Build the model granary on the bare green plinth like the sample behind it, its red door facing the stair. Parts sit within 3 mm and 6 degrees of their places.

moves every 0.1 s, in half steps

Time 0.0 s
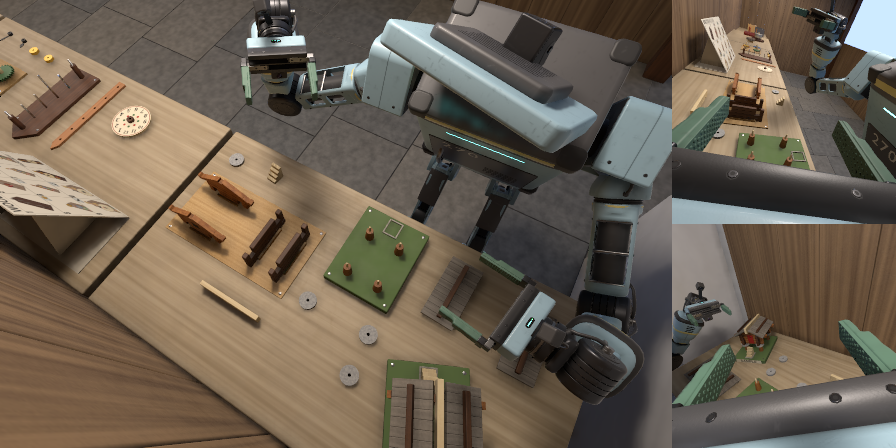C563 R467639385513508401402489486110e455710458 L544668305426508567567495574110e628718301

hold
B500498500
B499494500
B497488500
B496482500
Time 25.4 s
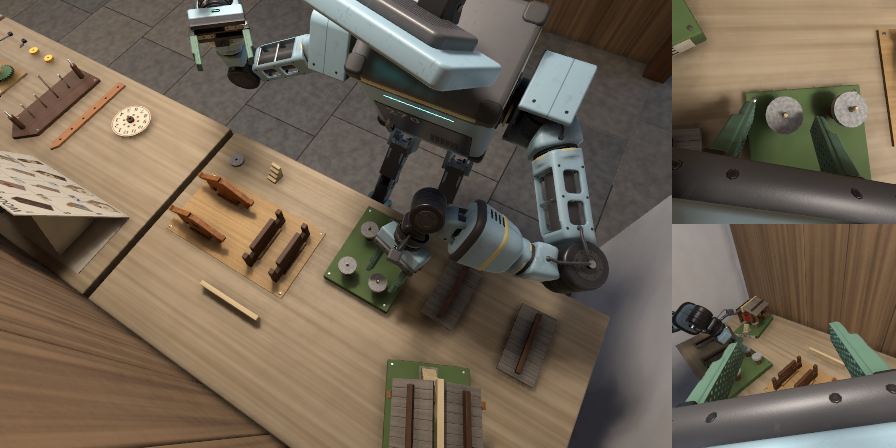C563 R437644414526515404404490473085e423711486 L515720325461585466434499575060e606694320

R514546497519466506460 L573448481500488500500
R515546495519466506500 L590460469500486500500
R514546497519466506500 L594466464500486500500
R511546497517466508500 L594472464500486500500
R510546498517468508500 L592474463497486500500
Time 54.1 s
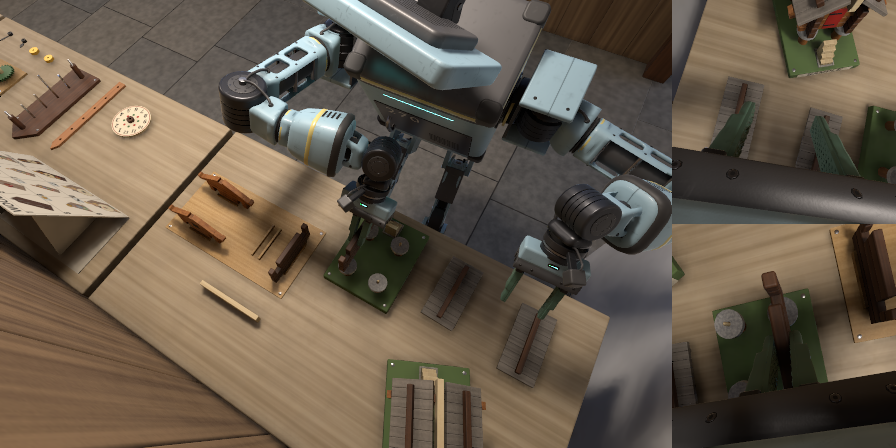C563 R499710343474587459416500554014e445656400 L578694301473584453413500550060e663675342

R500502500499500501500
R500506500
R500510500499500501500
R500510500
R501512501
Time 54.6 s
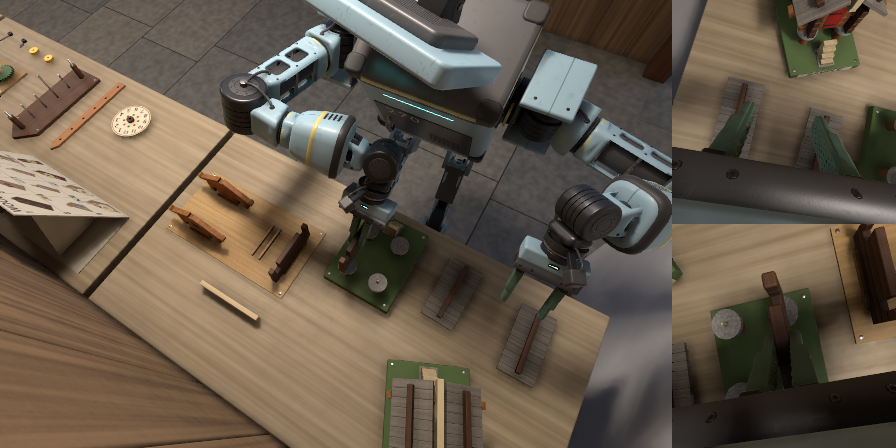C563 R499712343473587458416500554014e445657399 L578694301473584453413500550060e663675342

R500512500
R499512499
R500510500
R500512500
hold
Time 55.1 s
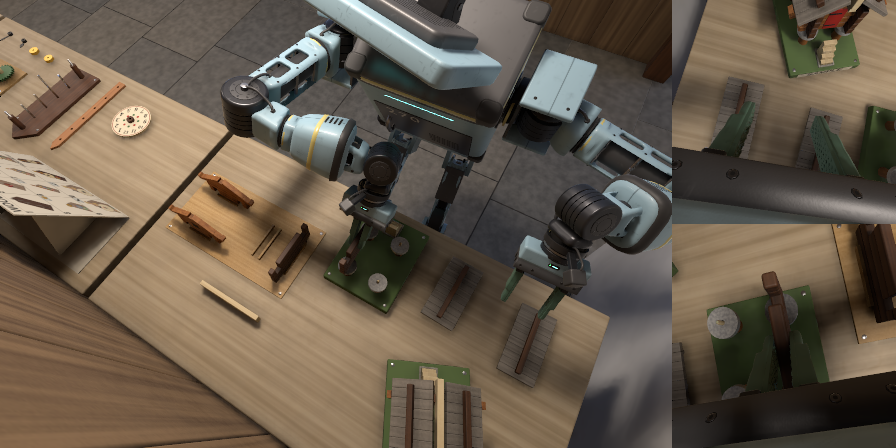C563 R499715343473587458416500554014e445659399 L578694301473584453413500550060e663675342

hold
R501508501
hold
R500500500500500500500
hold
hold
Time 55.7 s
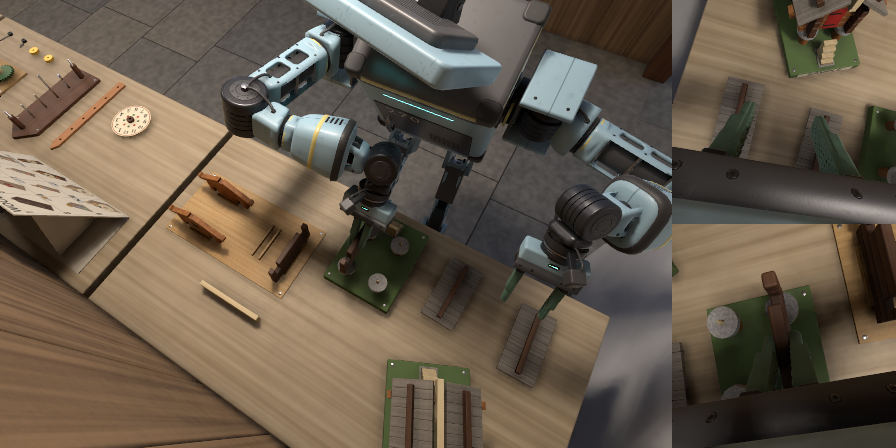C563 R499715343473586457416500554014e445659399 L578694301473584453413500550060e663675342

hold
R500500500500500500517
hold
hold
hold
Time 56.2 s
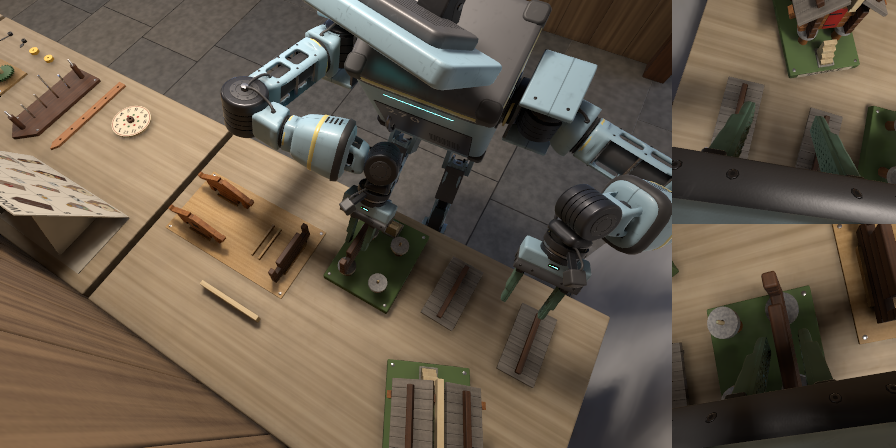C563 R499715343473586457416500554031e445659399 L578694301473584453413500550060e663675342

hold
hold
R502474504503500500500
R502444507
R495420509
R480416509500500500507
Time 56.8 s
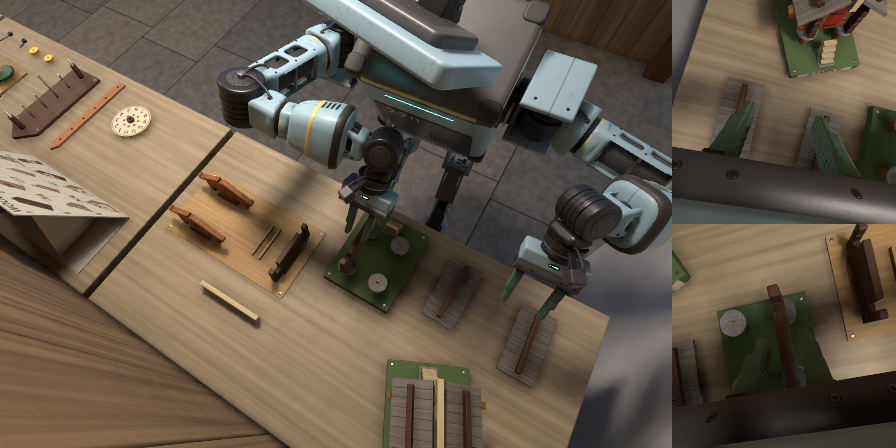C563 R499702345473587458416499554033e444654400 L578694301473584453413500550060e663675342

R449440507
R422472507
R408508505e441510557
R410534503
R414548501
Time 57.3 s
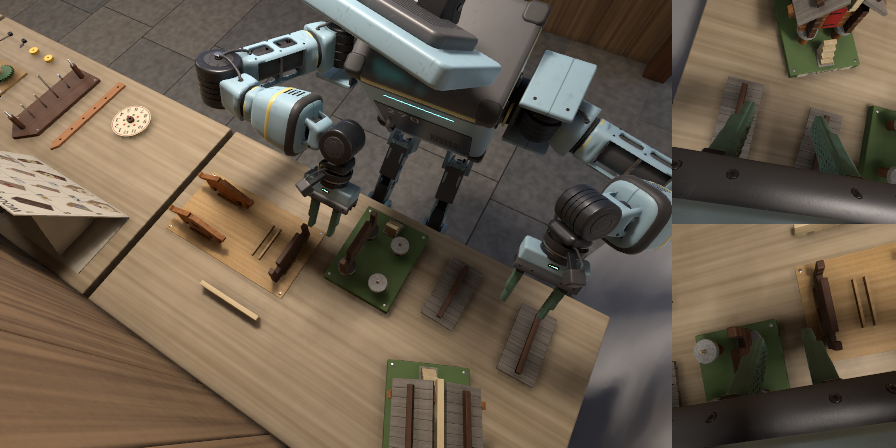C563 R477701347473587459416500554038e432653414 L578694301473584453413500550060e663676342

R418556500
R421562500
R426562500
R438554499
R453544497e481518529
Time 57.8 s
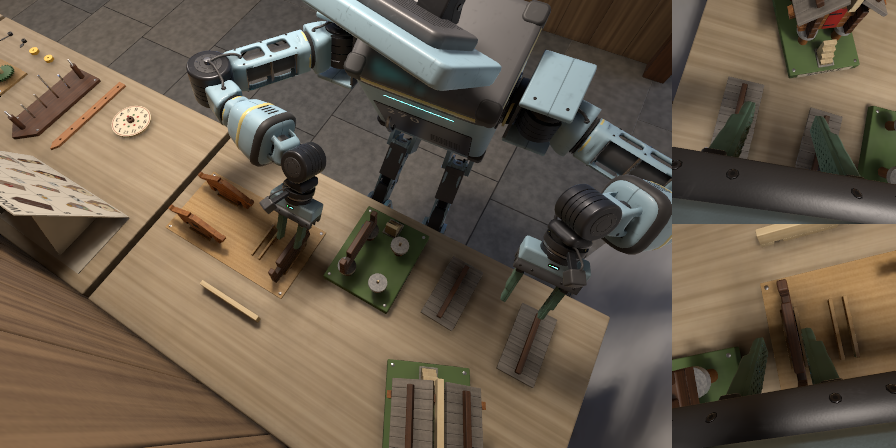C563 R458717347473587459416499554038e421664425 L578694301473584453413500550060e663676342

R476526499e489506517
hold
R500502500500500500500
hold
R500502500
R501510496
